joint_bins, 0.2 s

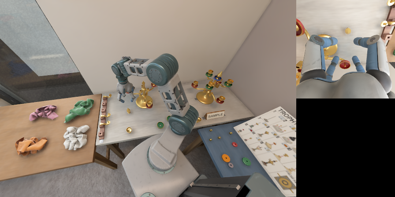R joints 70 -90 27 92 1 61 -1, 514 -20 947, 1 -1 -100, 94 33 1, 70, tips 0 -45 157, 44 0 157, 0 45 158, -44 0 157. Torso joints 582. Base. Head -33 51. Camera 3 121 1549, 53 -34 -77, -54 -84 0

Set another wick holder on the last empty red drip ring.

143 92 114 156 127 114 155 113 128 128 128 128 128 128 128 128 128 128 128 128 128 128 128 128 128 128
